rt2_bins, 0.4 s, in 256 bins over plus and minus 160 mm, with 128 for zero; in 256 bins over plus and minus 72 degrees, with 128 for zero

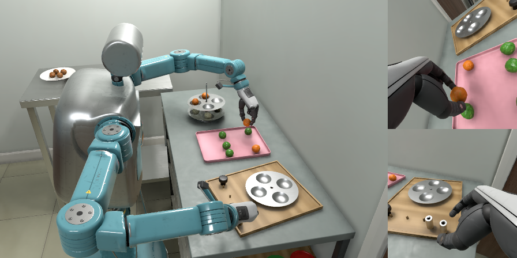R 430 -407 80, 0 62 -79, 100 0 0, 26, tips 15 18 124, 15 75 126, 6 43 75. L 612 76 85, 0 0 -100, -50 87 0, 16, tips 15 -25 124, 16 -68 125, 7 -44 65. Base. Camera 211 -1045 793, 13 83 -54, 99 -16 -2

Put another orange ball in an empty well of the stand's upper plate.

0 128 128 128 128 128 128 185 128 128 128 128 128 128 128 128 128 102 196 145 128 128 128 252 128 128 128 128 128 128 128 128 128 128 128 128
